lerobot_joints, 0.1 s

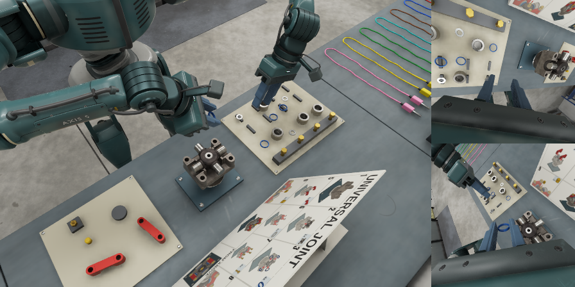R joints 97 31 -89 100 110 -57 6, 450 33 231, 2 62 -78, 88 -39 -28, 26. L joints 105 61 -110 107 -67 66 39, 437 214 142, -1 -39 -92, -1 -92 39, 36. Torso joints 430. Base. Camera 761 -211 716, -43 35 -83, 62 78 1
{"right_j1.pos": 97.1, "right_j2.pos": 30.7, "right_j3.pos": -88.9, "right_j4.pos": 100.5, "right_j5.pos": 110.1, "right_j6.pos": -57.3, "right_j7.pos": 5.7, "right_grip.pos": 23, "left_j1.pos": 104.9, "left_j2.pos": 60.7, "left_j3.pos": -109.6, "left_j4.pos": 107.3, "left_j5.pos": -67.3, "left_j6.pos": 66.4, "left_j7.pos": 39.3, "left_grip.pos": 33, "t1.pos": 430.0, "forward.pos": 0.0, "left.pos": 0.0, "turn_left.pos": 0.0}

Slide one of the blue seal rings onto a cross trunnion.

{"right_j1.pos": 102.2, "right_j2.pos": 31.3, "right_j3.pos": -92.1, "right_j4.pos": 98.9, "right_j5.pos": 113.5, "right_j6.pos": -62.4, "right_j7.pos": 26.2, "right_grip.pos": 20, "left_j1.pos": 104.5, "left_j2.pos": 62.6, "left_j3.pos": -113.9, "left_j4.pos": 107.2, "left_j5.pos": -74.8, "left_j6.pos": 68.1, "left_j7.pos": 38.5, "left_grip.pos": 33, "t1.pos": 431.6, "forward.pos": 0.0, "left.pos": 0.0, "turn_left.pos": 0.0}
